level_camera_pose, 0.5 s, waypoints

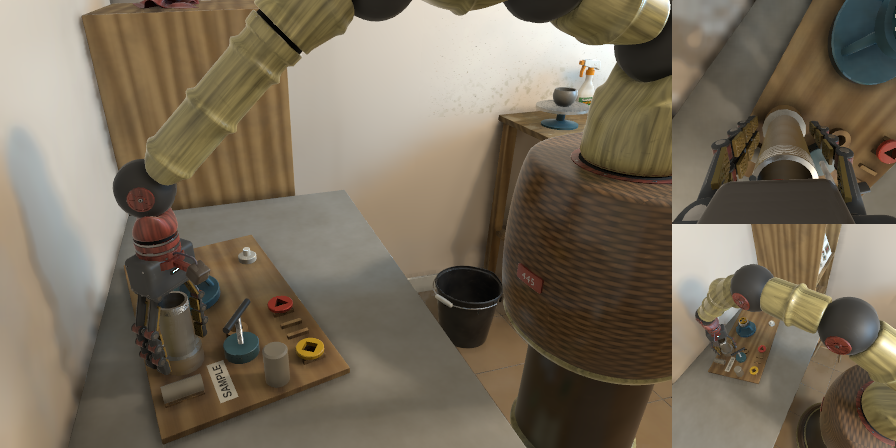R -268 541 626, 0 100 0, 50 0 87, 82. Base. Camera 1441, -1 46 89, 100 2 0
R433635407500600500550500587082 B500500500

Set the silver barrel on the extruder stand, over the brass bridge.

R433635407500600500551499586056
